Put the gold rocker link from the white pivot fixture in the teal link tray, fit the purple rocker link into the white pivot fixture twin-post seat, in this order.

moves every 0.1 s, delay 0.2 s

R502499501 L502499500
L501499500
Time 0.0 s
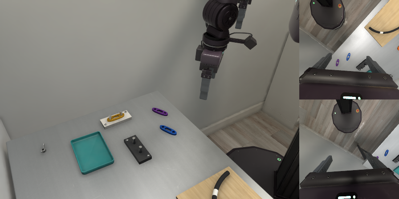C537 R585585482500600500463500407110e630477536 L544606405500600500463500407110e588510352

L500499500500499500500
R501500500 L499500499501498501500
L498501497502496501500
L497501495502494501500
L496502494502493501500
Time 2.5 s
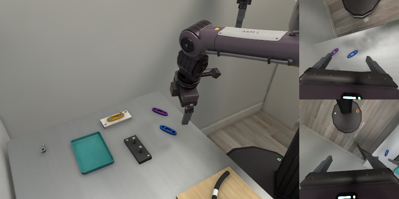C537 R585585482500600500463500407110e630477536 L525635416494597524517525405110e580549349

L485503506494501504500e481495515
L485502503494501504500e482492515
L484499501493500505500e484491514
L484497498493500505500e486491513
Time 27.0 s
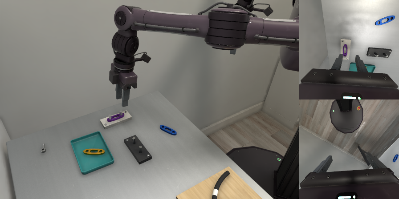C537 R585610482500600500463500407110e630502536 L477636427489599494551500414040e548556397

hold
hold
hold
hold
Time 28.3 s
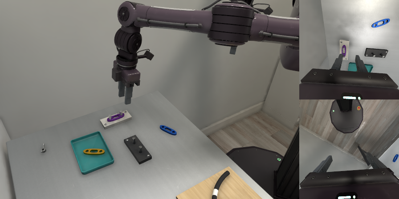C537 R585610482500600500463500407110e630502536 L478634427490599494551500414040e549553394

hold
hold
hold
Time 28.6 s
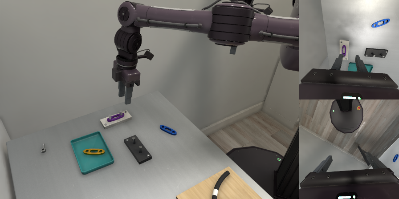C537 R585610482500600500463500407110e630502536 L478634427490599494551500414040e549553394

hold
hold
hold
hold
L502499501
done
